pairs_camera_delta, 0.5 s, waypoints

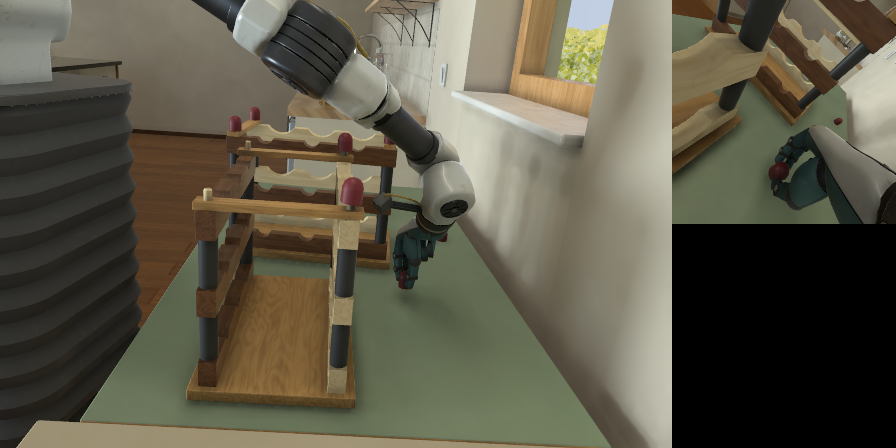R 132 100 1007, -7 95 31, -17 -32 93, 18, tips 15 29 124, 24 63 126, 6 62 125, -10 38 59, -21 40 53. Base. Camera 455, 7 -95 -32

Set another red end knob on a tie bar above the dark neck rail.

position x=+53 y=-179 z=+75 rotation rx=-4.4 ry=+12.8 rz=+7.6 grip=-15 thumb thumb_x=+1 thumb_y=+13 thumb_z=-3 index index_x=-1 index_y=-9 index_z=-3 middle middle_x=+1 middle_y=-4 middle_z=-2 ring ring_x=+0 ring_y=+0 ring_z=+0 little little_x=+0 little_y=+0 little_z=+0 | base forward=+0 left=+0 turn_left=+0.0
